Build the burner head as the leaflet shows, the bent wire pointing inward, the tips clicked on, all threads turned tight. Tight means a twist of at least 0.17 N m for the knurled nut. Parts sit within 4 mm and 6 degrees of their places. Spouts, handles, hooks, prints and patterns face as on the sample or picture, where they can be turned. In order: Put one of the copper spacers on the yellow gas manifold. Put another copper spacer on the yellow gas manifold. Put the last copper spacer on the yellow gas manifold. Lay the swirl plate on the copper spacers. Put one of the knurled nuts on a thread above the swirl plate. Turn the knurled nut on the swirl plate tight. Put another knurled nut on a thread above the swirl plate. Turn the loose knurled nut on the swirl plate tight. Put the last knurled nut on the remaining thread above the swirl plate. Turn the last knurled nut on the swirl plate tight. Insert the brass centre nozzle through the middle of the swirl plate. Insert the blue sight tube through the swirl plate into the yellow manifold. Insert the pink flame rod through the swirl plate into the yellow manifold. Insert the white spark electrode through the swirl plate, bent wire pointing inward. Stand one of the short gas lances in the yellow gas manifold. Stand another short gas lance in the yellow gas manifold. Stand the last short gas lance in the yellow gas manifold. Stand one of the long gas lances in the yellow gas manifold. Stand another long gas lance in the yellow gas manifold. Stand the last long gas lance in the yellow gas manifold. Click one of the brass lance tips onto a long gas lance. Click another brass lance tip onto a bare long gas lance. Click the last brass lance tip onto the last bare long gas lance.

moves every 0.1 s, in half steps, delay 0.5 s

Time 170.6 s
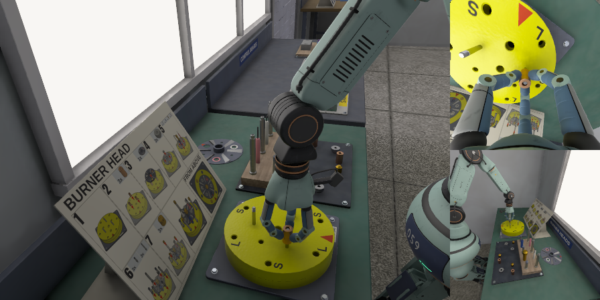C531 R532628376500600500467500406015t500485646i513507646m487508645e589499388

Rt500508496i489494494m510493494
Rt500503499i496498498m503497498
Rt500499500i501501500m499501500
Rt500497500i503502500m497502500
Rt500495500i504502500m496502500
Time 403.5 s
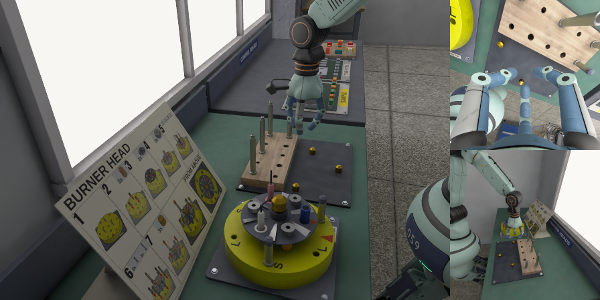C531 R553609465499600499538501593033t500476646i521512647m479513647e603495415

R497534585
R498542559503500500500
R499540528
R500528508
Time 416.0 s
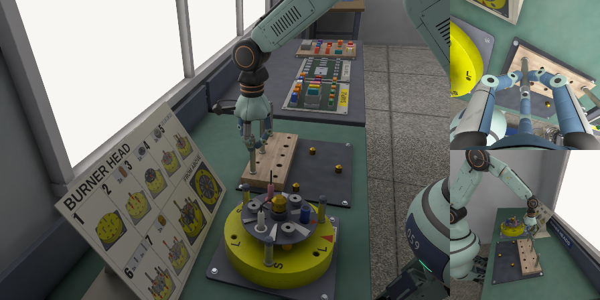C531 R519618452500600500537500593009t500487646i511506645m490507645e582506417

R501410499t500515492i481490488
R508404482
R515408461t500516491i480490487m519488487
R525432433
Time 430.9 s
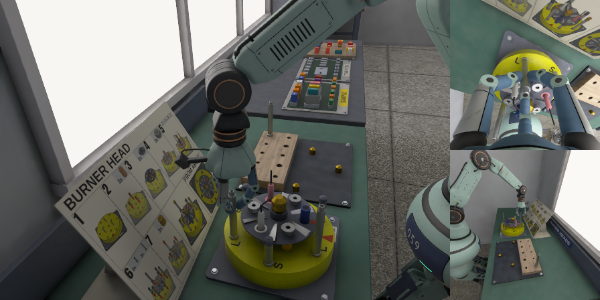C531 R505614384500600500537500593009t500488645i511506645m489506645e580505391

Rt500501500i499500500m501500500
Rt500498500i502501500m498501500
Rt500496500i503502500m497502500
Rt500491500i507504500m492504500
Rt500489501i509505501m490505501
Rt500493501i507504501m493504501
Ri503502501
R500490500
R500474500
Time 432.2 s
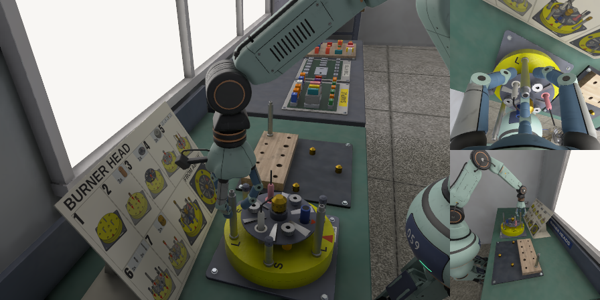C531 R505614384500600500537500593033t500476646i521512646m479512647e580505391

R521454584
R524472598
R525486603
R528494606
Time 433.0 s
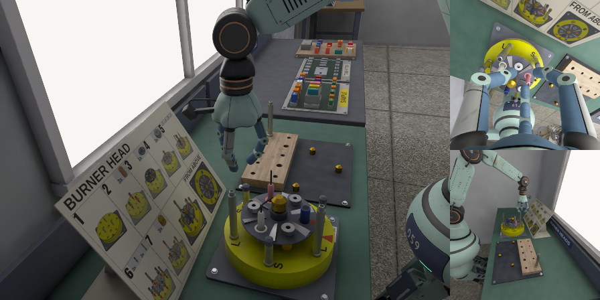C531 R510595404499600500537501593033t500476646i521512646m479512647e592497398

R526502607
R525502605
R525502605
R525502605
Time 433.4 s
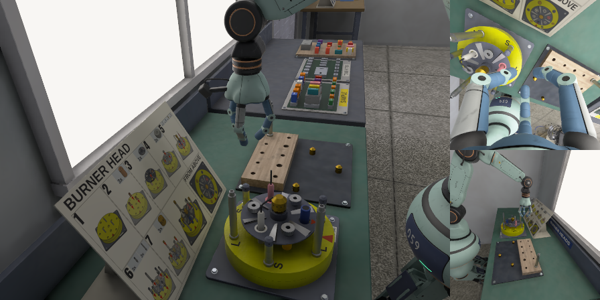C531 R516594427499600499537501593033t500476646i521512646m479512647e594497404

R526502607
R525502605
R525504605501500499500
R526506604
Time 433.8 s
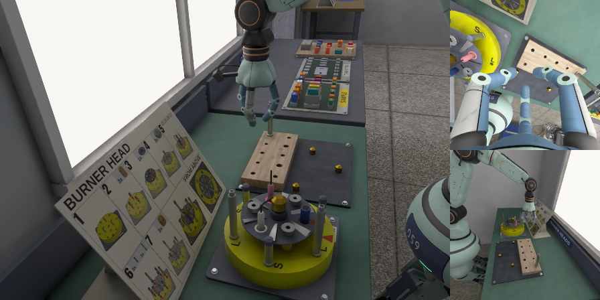C531 R522594451499600499537501593033t500476646i521512646m479512647e593498412

R526508604
R525514600
R521522593
R520534583
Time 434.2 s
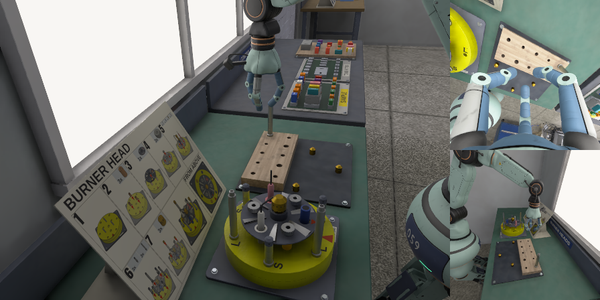C531 R528595474500600499537501593033t500476646i521512646m479512647e591502423

R515538563
R507536534
R504528513
hold
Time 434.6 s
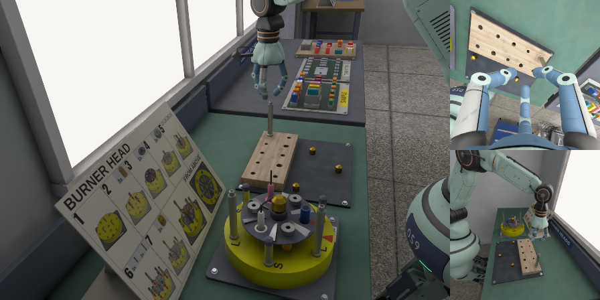C531 R534597496500600499537501593033t500476646i521512646m479512647e589509436

R500502500
hold
hold
R499514499
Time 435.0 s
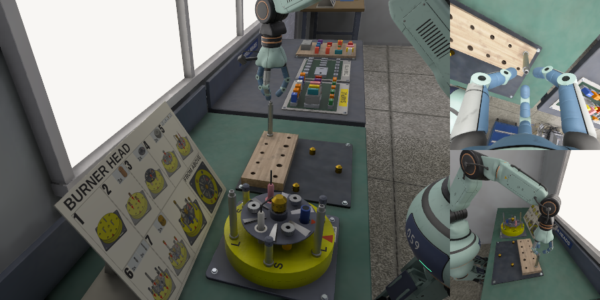C531 R537606508500600499537501593033t500476646i521512646m479512647e588514442

R499530499
R500544500
R499550501
R500544500
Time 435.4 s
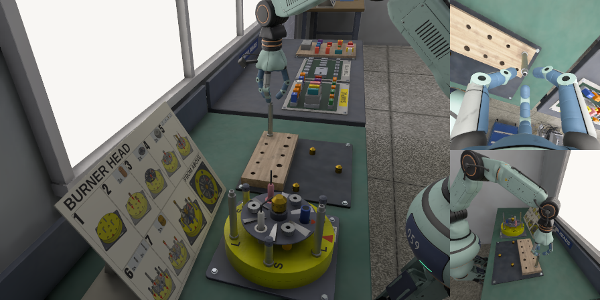C531 R537606508500600500537500593033t500476646i521512646m479512647e588514442

R500532500
R500514500
hold
hold
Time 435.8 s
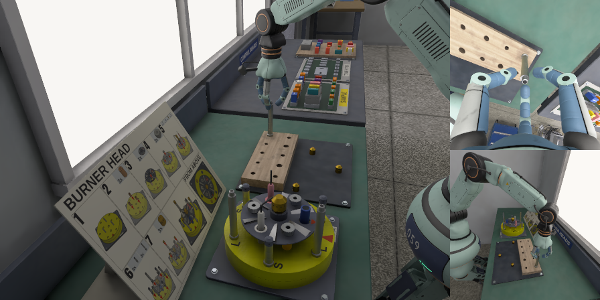C531 R537615508500600500537500593033t500476646i521512646m479512647e586517444

Rt500505500i495497500m505497500
Ri497498499m503498499
Rt500512495i484491492m516491492
Rt500504500i496498500m504497500
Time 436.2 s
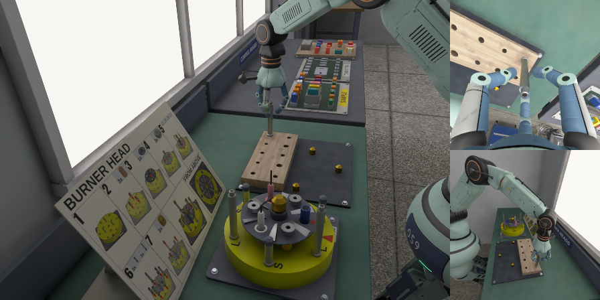C531 R537619508500600500537500593033t500476646i521512646m479512647e586518445

Rt500503501m501499502
Rt500501500i499500500m501499500
Rt500516492i481489488m519489488
Rt500526484i468482475m532482474
R500498500t500527482i468482473m532481472
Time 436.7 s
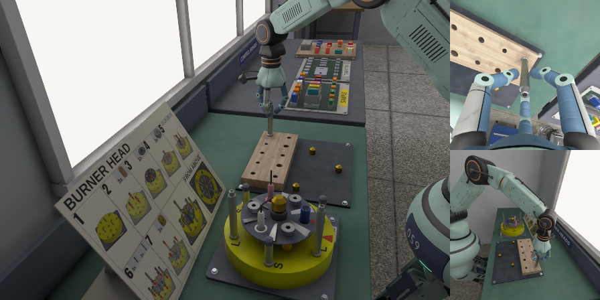C531 R537619508500600500537500593014t500484644i513507643m487508643e586518445

R500486500t500526483i469483474m531482473
R500470500
R500458500
R500450494
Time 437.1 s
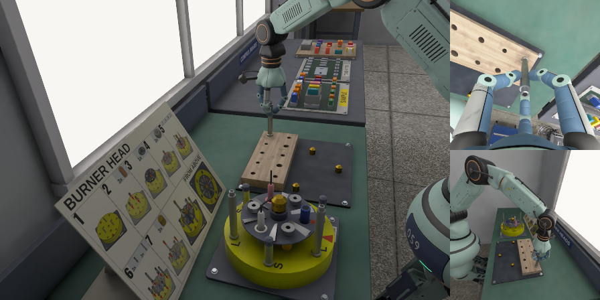C531 R537619508500600500537500593010t500486644i511506644m489507644e586518445

R501448472
R500450445
R503460421
R503472407
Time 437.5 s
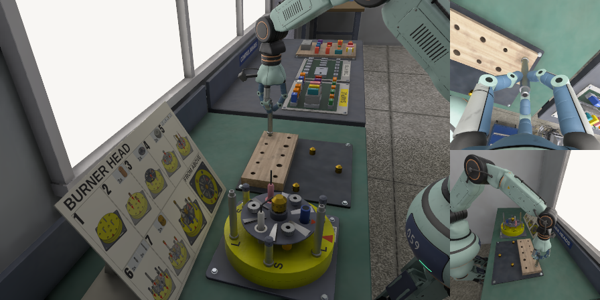C531 R537615508500600500537500593009t500488644i511506644m490507644e587517444

R502480400
R500484398
R500490398
R500492398
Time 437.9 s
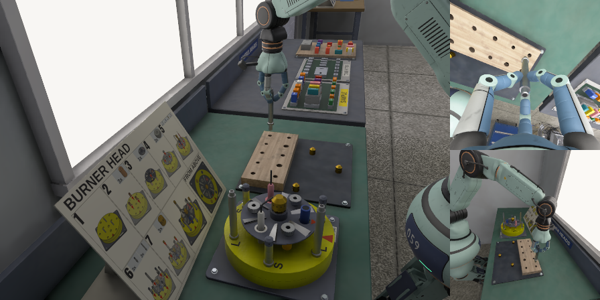C531 R537604500500600500537500593009t500488644i511506644m490507644e590508435

R500492398
R502492397
R502494397
R502494400
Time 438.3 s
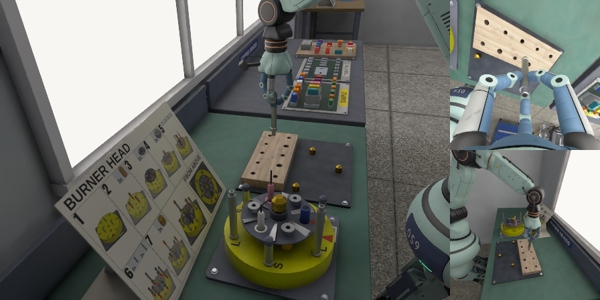C531 R537600478500600501537500593009t500488644i511506644m490507644e595499420

R502496400m530481474
R500498404
R500502404
R500506407
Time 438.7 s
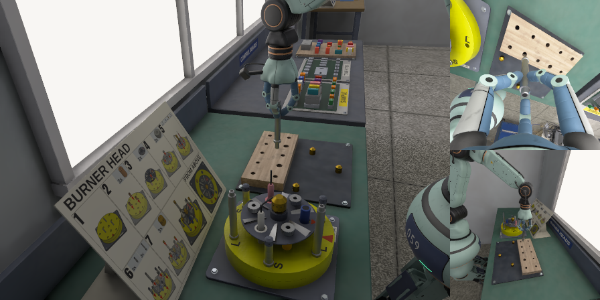C531 R537598455500600501537499593009t500488644i511506644m490507644e601494409

R501514414
R501522428
R499526452
R499524476
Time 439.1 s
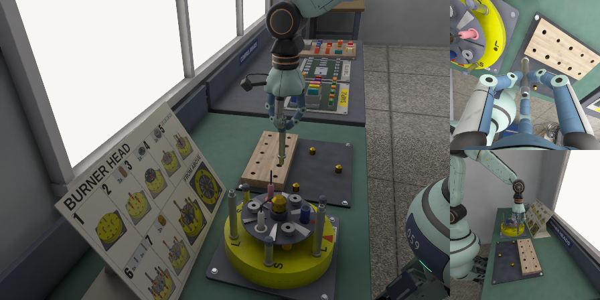C531 R537598433500600501537499593009t500488644i511506644m489506644e607491401

R500516492
hold
hold
hold
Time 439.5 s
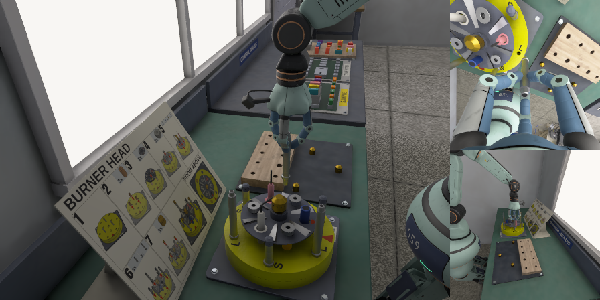C531 R537601416500600501537499593009t500488644i511506644m489506644e608491398

R500504500499500501500
R501510501497500503500
R501514501
R500516500
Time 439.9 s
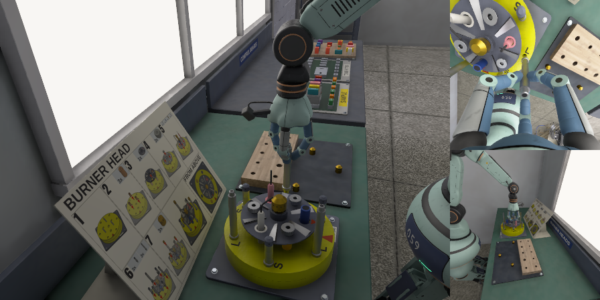C531 R537604414500600500537500593009t500488644i511506644m489506644e607491398

R499520499
R500524500
R500526500
R501526499
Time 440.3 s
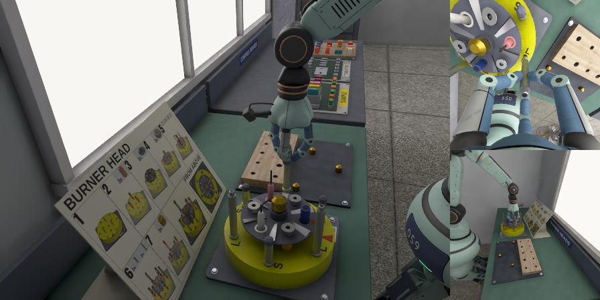C531 R537607414499600499537502593009t500488644i511506644m489506644e606491398

R500524500
R500520500
R500510500
R500502500
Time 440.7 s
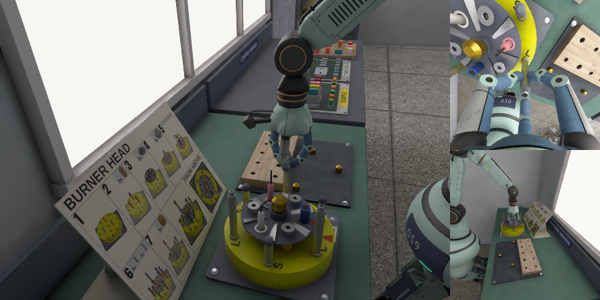C531 R537611414499600499537502593009t500488644i511506644m489506644e603492399

hold
hold
Rt500513493i482491489m516489489
Rt500500501i499500500m501500500
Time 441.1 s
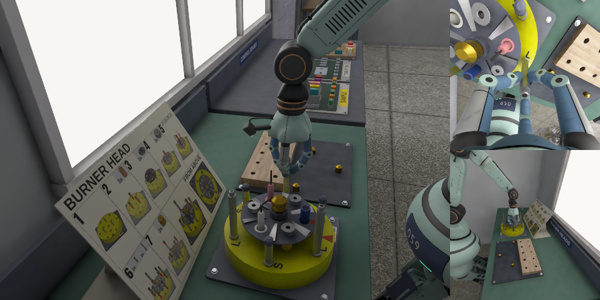C531 R537614414499600499537502593009t500488644i511506644m489506644e602493399

Rt500498500i502501500m498501500
Rt500496500i503502500m497502500
Rt500491500i507504501m493504501
Rt500489501i510506502m490505502
Ri508505502
Rt500496501
R500490500t500499501i502501501
R500476500
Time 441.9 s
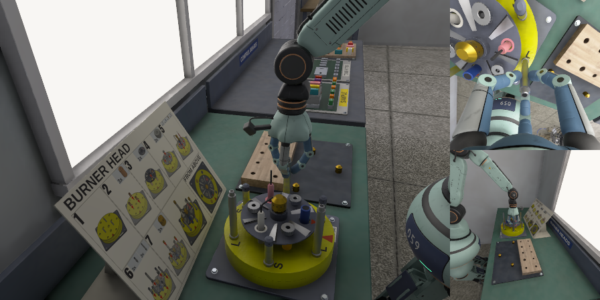C531 R537614414499600499537502593018t500483645i514508644m486509644e602493399

R501460501
R501446501
R512438513
R533442532
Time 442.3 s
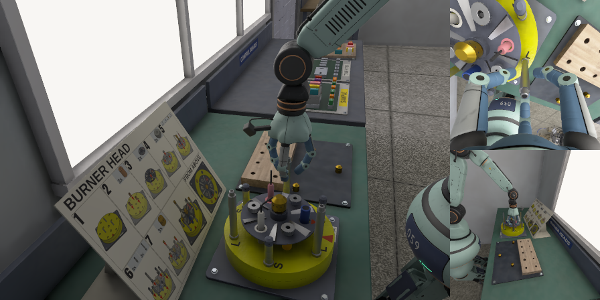C531 R537614414499600499537501593035t500474646i522513646m478513646e602493399

R552460553
R566484567500500497500
R573504572
R574516573501500499500
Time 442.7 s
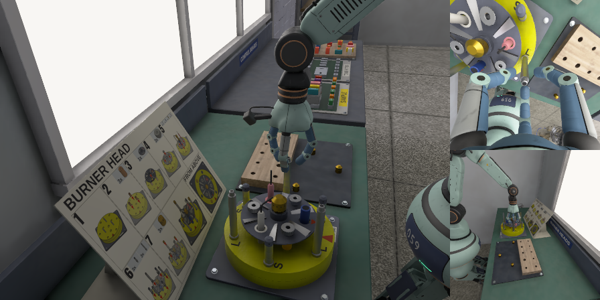C531 R537604414499600499537502593036t500474647i522513646m478513646e609490398

R573524574
R573532574503500497500
R569538570
R564546566
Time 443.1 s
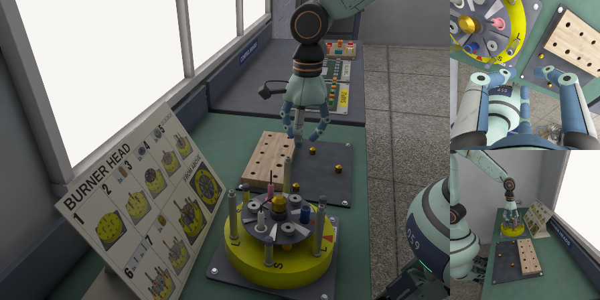C531 R549597426499600498537502593036t500474646i522513647m478513646e619488397

R558556558
R551564551
R542574545
R534580536
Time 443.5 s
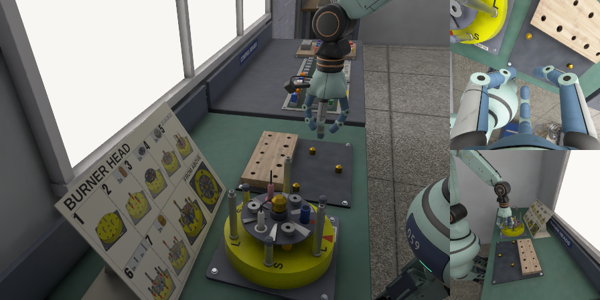C531 R565602442499600499537501593036t500474646i522513647m478513646e619488398

R525582526
R517578515
R508568509503500500500
R504552504
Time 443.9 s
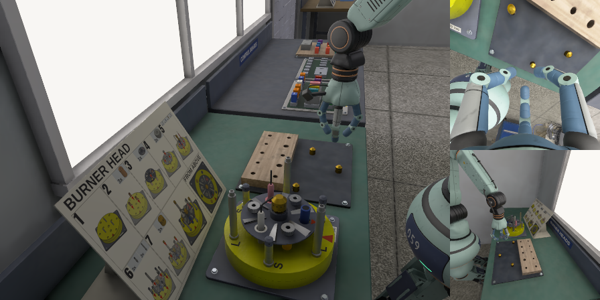C531 R577615454500600499537501593036t500474646i522513647m478513646e613490407

R501528501
R500510500
hold
hold
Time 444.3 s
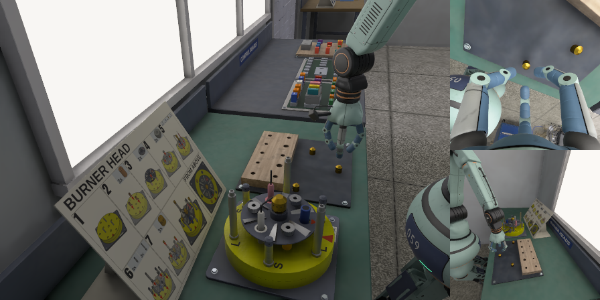C531 R582632459500600499537501593036t500474646i522513647m478513646e604496420

R501514499
R501526499
R500530500
R500524500
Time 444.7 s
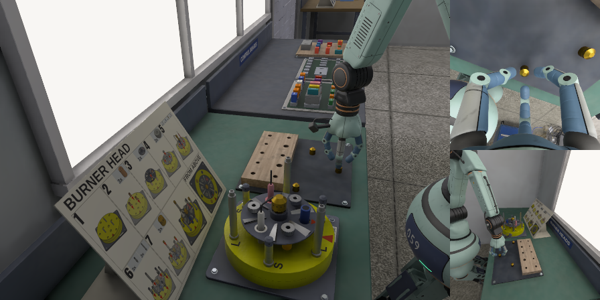C531 R582638460500600500537500593036t500474646i522513647m478513646e602497423

R500514500
hold
R500500500
hold
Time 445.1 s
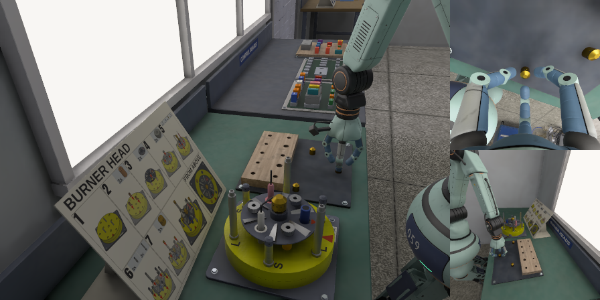C531 R583641459500600500537500593036t500474646i522513647m478513646e599500426

Rt500506500i495497500m504498500
Rt500512500i490494500m510495500
Rt500512500i490494500m510495500
Rt500505500i493496500m510494500
Rt500505500i495497500m504497500
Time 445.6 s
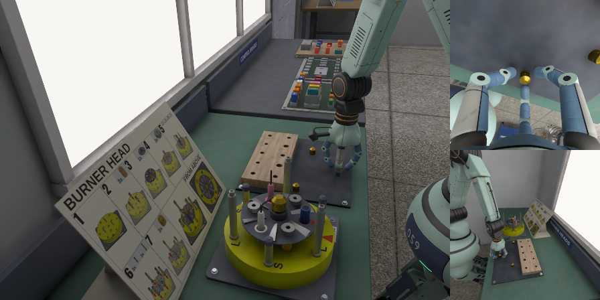C531 R583644459500600500537500593036t500474646i522513647m478513646e598501428

Rt500507497i492495495m507496496
Rt500518490i478487485m520489486
Rt500527482i467482473m531483474
R500498500t500524484i470483476m529484477
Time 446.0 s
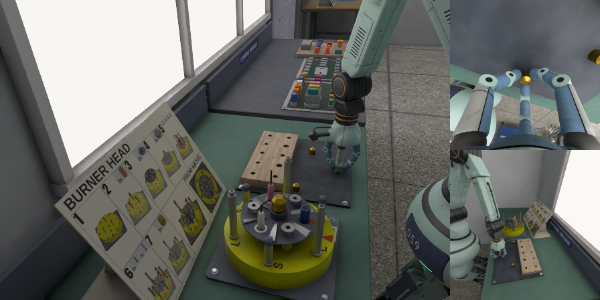C531 R583644459500600500537500593016t500485647i515508647m486509647e598501428

R500484500t500525484i468482474m530483476
R499466499t500526482i466480470m532481472
R497442497t500527482i465480469m533480471
R495422494i465480468
